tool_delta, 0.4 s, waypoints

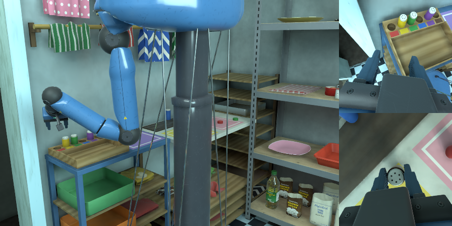R 109 519 2023, -8 91 41, 98 0 21, 35. L -494 387 1351, -21 71 68, 95 0 30, 60. Base. Camera 1323, 0 24 97, 100 1 0

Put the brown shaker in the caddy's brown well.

R531490437501501500466 L499500500 B500500500
